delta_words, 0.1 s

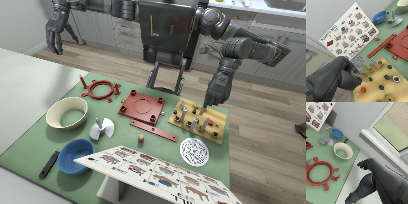R -386 330 612, 0 100 0, -33 0 -94, 96, tips 15 -12 123, 21 106 124, 4 106 125, -13 107 122, -28 104 102. L 234 425 358, 0 100 -1, 47 1 88, 2, tips 15 -36 124, 16 -59 125, 7 -45 63, -10 -42 56, -22 -41 51. Base. Camera 562, 2 76 65, 100 -3 0

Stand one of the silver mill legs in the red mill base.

R right 0t500500500r500500500 L left 50 up 2 away 35 ccw 2 close 2t501485495i502513496m500500499r500500500l500500500 B500500500
